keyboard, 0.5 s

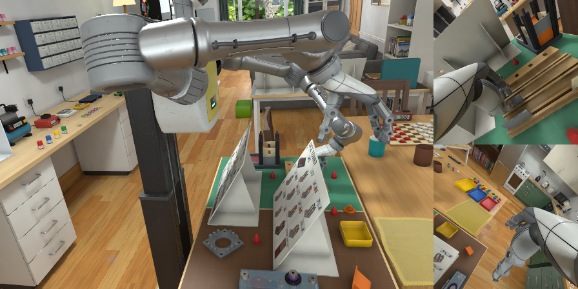R 262 279 627, 0 100 0, 100 0 -9, 104, tips 9 -10 133, 25 112 135, 6 113 135, -11 113 131. L 366 701 1203, -8 100 2, 98 8 -17, 12, tips 16 -36 134, 25 -65 136, 7 -65 135, -11 -44 71. Base. Camera 769, -3 40 91, 100 8 0

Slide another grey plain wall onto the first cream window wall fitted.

L> f14 w1 x1
